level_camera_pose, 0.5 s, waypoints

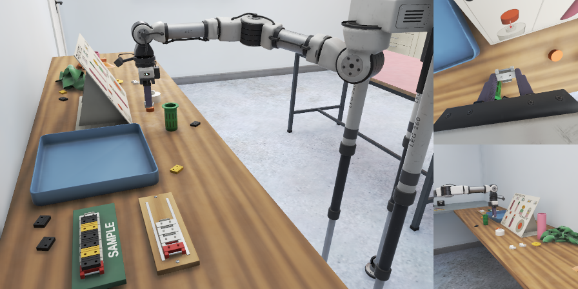R -234 408 1160, 0 100 1, -24 -1 97, 39. Base. Camera 501, 0 44 90, 100 0 0
R442602540500600501476499597039 B500500500

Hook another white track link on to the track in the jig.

R448602493500600500428500569029
